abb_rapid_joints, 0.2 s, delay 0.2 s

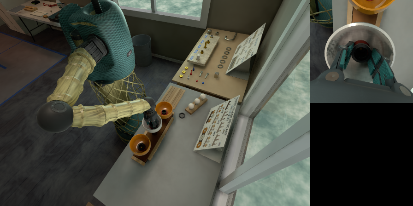R joints 115 59 30 132 -108 -54 -6, 496 -307 184, 1 0 -100, 98 -21 1, 51. Torso joints 828. Base. Camera 828 -752 1144, -33 51 -80, 90 43 -10
MoveAbsJ [115.3,58.7,30.3,131.9,-107.6,-53.6,-5.8], vmax, fine, tool0;
g_MoveTo 50.7;
Set_torso [827.9];
Set_base [0.0,0.0,0.0];

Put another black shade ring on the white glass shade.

MoveAbsJ [113.2,58.8,31.2,131.4,-108.9,-53.6,-0.2], vmax, fine, tool0;
g_MoveTo 41.1;
